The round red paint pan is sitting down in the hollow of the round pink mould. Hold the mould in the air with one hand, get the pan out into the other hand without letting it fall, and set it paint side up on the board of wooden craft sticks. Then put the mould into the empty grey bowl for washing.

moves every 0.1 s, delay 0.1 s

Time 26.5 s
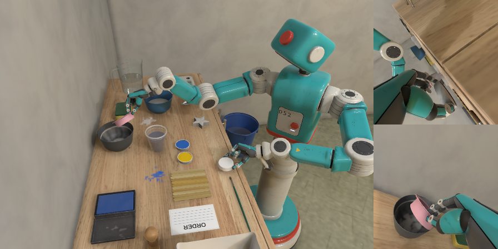C537 R455623429470586460405477521000t510527581i516535583m504536582r493528537l486527534e522627462 L538650397418541459545500410027t510495582i510445583m504471544r493474540l486474536e622624376

hold
hold
Ri495481488
Lm500499499r500499499l500499499
hold
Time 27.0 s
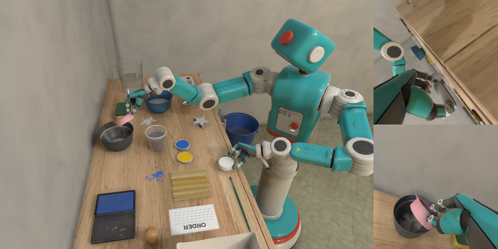C537 R455623429470587460405477521000t510527581i516535583m504536582r493528537l486527534e522627462 L538650397418541459545500410027t510495582i510445583m504471543r494474538l486474535e623624376

L501500500
hold
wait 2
L501488497502499499500
L501478494506497498500
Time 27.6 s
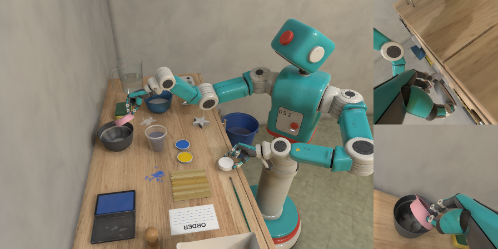C537 R455623429470587460405477521000t510527581i516535583m504536582r493528537l486527534e522627462 L538650397418541459545500410027t510495582i510445583m504470542r494473537l486474534e622624376

L499477493516492495500
L497480493526487491500
L494481493531484490500
L492483493532483491500
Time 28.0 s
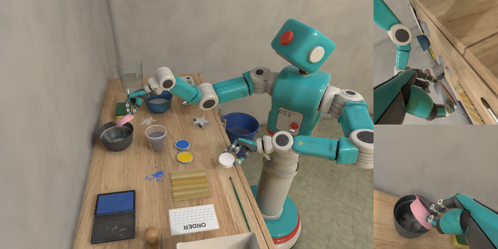C537 R455623429470586460405477521000t510527581i516535583m504536582r493528537l486527534e522627462 L537642394426555461554515417027t510495582i510445583m504470542r494473537l486474534e622614376

L490485493532483492500
L489486493532483493500
L487488493532483494500
L486490493532482495500
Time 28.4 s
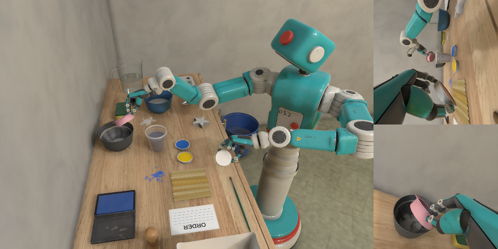C537 R455623429470587460405477521000t510527581i516535583m504536582r493528537l486527534e522627462 L533636391442579477575540447027t510495582i510445583m504470542r494473537l486474534e618608378

L485492493531481496500
L484494493531481497500
L484496492531481498500e482505508
L484498492531480499500
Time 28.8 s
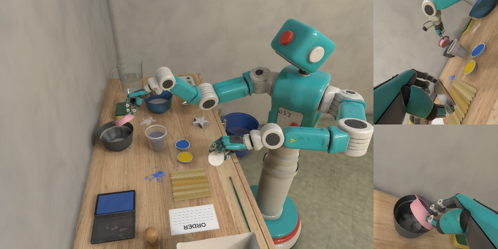C537 R455623429470587460405477521000t510527581i516535583m504536582r493528537l486527534e522627462 L525633388451587502587549491027t510495582i510445583m504470542r494473537l486474534e612609380

L485500492531479500500
L485503492531479500500
L486505492530478501500
L488507492529477502500
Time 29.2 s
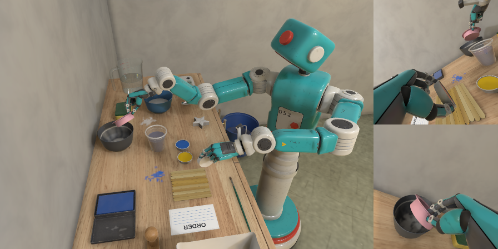C537 R455623429470587460405477521000t510527581i516535583m504536582r493528537l486527534e522627462 L518633384447581526583541538027t510495582i510445583m504470542r494473537l486474534e605612383

L490510492529477502500
L491512493528477502500
L493514494526478502500
L496514495522480503500
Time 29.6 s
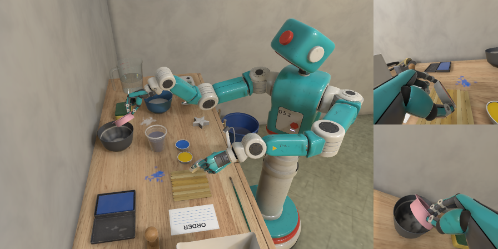C537 R455623429470587460405477521000t510527581i516535583m504536582r493528537l486527534e522627462 L512637381435566538563519576027t510495582i510445583m504470542r494473537l486474534e600617387

L498515497515486502500
L499515499509492501500
L501510500
hold
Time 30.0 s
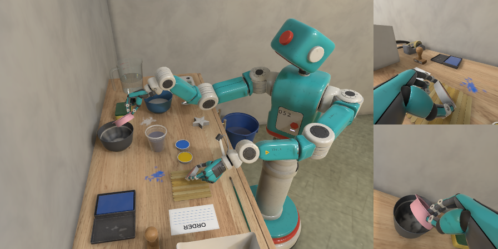C537 R455623429470587460405477521000t510527581i516535583m504536582r493528537l486527534e522627462 L509643378425555537545500589027t510495582i510445583m504470542r494473537l486474534e597622390

Rt505528482
hold
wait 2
L504499503
L505498503
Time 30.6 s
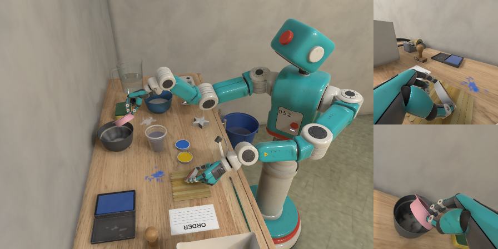C537 R455623429470587460405477521000t510527581i516535583m504536582r493528537l486527534e522627462 L509644378425555537544500590027t510495582i510445583m504470542r494473537l486474534e596623391

hold
hold
hold
L503503503
L503507504t501487499i501513499m500500499r500499500l500499500
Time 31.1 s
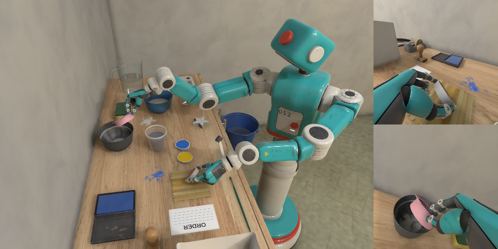C537 R455623429470587460405477521000t510527581i516535583m504536582r493528537l486527534e522627462 L509644378425555537544500590027t510495582i510445583m504470542r494473537l486474534e597623390

L503509504t501488499i501512499
L503508503
L505505502499499499500i501512499r500499499
L507503501499499497500t500489499
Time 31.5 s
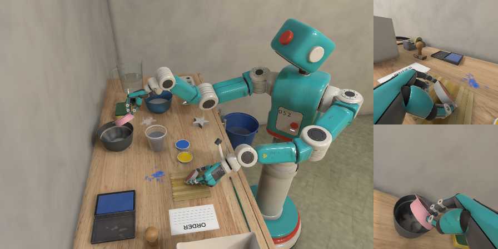C537 R455623429470587460405477521000t510527581i516535583m504536582r493528537l486527534e522627462 L509647379425555537544500590028t510495582i510444583m504470541r494472537l486473534e597625391

L508503500498500496500i501511499
L508503499498501496500e500495498
L509504499498500495500
L508505499497500495500t501490498i501510498
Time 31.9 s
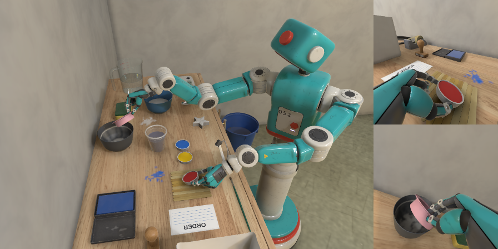C537 R455623429470586460405477521000t510527581i516535583m504536582r493528537l486527534e522627462 L510649379428559536544500590018t510489582i511451583m504470541r494471537l486473534e597624390

L507505500497500495500t501491498i501509498
L506505500498500496500t500499501i499501501m500501508r500502507l501502505
Lt499501502i498499502
Lt499501502i499499502
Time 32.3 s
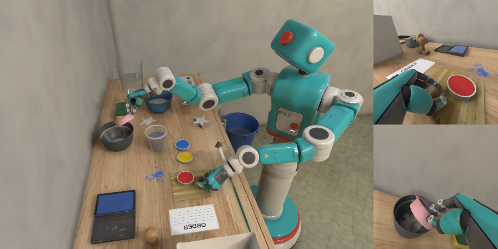C537 R455623429470586460405477521000t510527581i516535583m504536582r493528537l486527534e522627462 L512652378432565533544500590003t511479580i511461581m504471543r494472538l486473535e598623389

L503499502t500497500i500504500
Lt500495500i501506500
Lt500495500i501506500
Lt500496500i501505500
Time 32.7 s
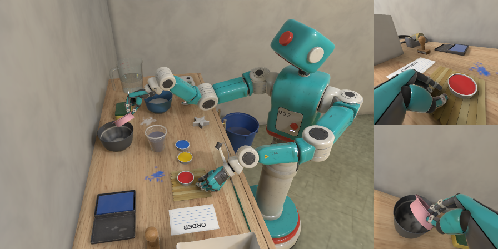C537 R455623429470587460405477521000t510527581i516535583m504536582r493528537l486527534e522627462 L512652377432566533544500590002t510479582i510462583m504471549r494473543l486475539e598623390

R501499500 L503498501t500495500i501505499
R495500497500501500500 L504491502t500495500i500503499
R489502494500502499500 L506482502t500500501i499497500
R487513493500503498500 L509472504t500517500i499480500
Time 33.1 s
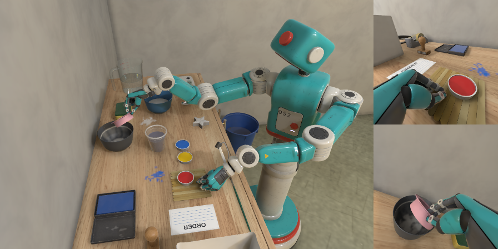C537 R454623428470587460405477522000t510527581i516535583m504536582r493528537l486527534e522626461 L512651378432566533544500590000t510474583i511467583m504471549r494473543l486475539e598623389

R488524493500504498500 L513464506t500529499i498469500
R493528496501503499500 L518462508t500530498i500469498
R500527499501502499500 L521465509e515480489
R503522501500502499500 L518474508e514485492
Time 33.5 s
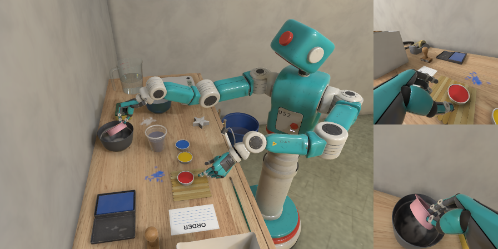C537 R448632425471588462406480526000t510527581i516535583m504536582r493528537l486527534e523621457 L517638379432566533544500590034t510499583i509438584m504471549r494473543l486475539e603616385

R504516502t506527483i495480487 L513483506e508491496
R504510502500501500500 L508491503e502495499
R504506502t504522488i496485491m499489493 Le501500500
R503504501t501508497i499494498m500496498
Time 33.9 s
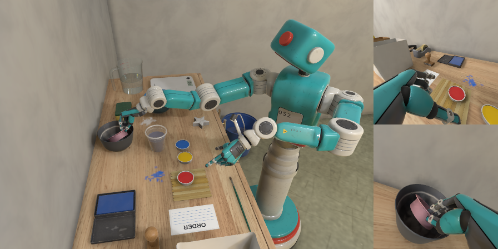C537 R448639425471588462406481528000t510527581i515535583m504535582r493528537l486527534e523625457 L522629381432566533544500590047t510508581i510431582m504471549r494473543l486475539e608610382

Rt500499500i500501500m500501500
Rt500497500i500503500m500503500
Rt500496500i500505500m500505500
Rt500494500i500507500m500507500r500499503l500500502
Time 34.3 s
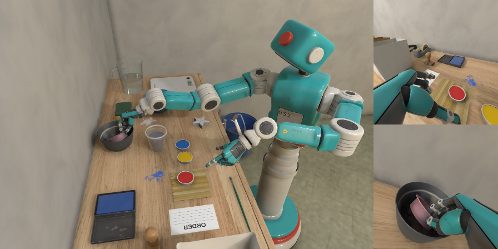C537 R448641425471588462406481528003t510524582i516537583m504537582r493528537l486527534e523625457 L522630381432566533544500590047t510508581i510431582m504471549r494473543l486475539e608611382

Rm500505500r500499502 L502500501
Ri500503500m500502500r500499504l500499502
Rl501498502
R503499502l501499502
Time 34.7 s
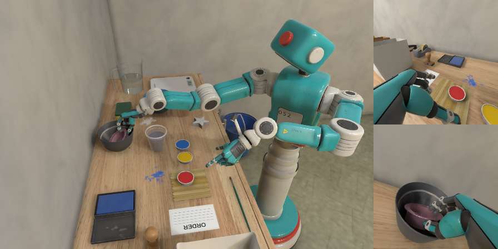C537 R448641425471588462406481528015t510519582i516544583m504543582r493527539l485527536e523625457 L522630381432566533544500590047t510508581i510431582m504471549r494473543l486475539e608611382

Rr500500502l500500503
Rl500500501
Rl500500501
Rr500500501
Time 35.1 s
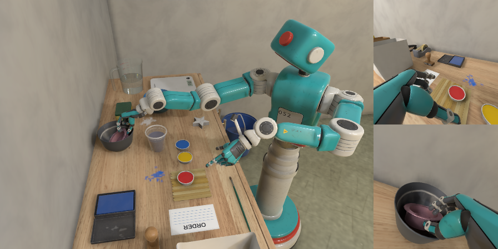C537 R447641425471588462406481528015t510518582i516543583m504543582r493527543l486526539e523624457 L522630381432566533544500590047t510508581i510431582m504471549r494473543l486475539e608611382

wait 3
L501500500
R505498502
hold
hold
L502499500
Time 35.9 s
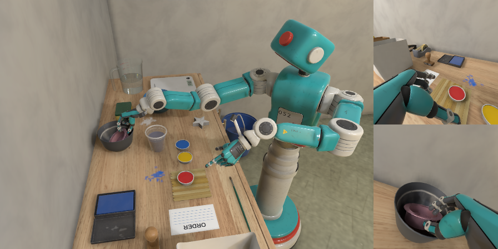C537 R448640426471588462406481528015t510518582i516543583m504543582r493527543l486526539e523625457 L522630381432566533544500590047t510508581i510431582m504471549r494473543l486475539e608611382

hold
R505494502
R508484504
R512472504
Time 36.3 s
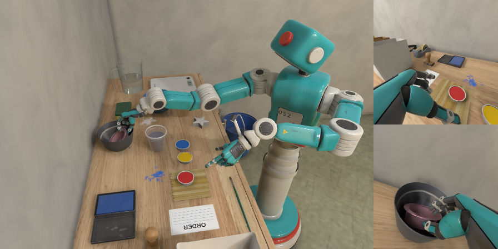C537 R448640426471588462406481528015t510518582i516543583m504543582r493527543l486526539e523625457 L522630381432566533544500590046t510508581i510431582m504471549r494473543l486475539e608611382

R518461501
R523455496
R526455492
R524462490
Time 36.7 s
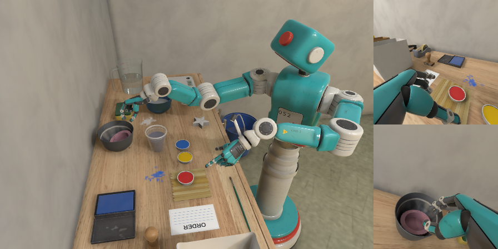C537 R454625426471588462406481528015t510518582i516543583m504543582r493527543l486526539e523624458 L522630381432566533544500590046t510508581i510431582m504471549r494473543l486475539e608611382

R519473491
R512484494
hold
hold
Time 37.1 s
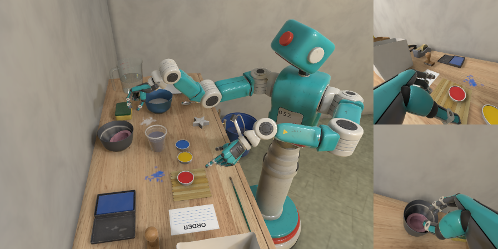C537 R461613422471588463406481528015t510518582i516543583m504543582r493527543l486526539e523619454 L522630381432566533544500590046t510507581i510431582m504471549r494473543l486475539e607611382

hold
R503499501
hold
hold
hold
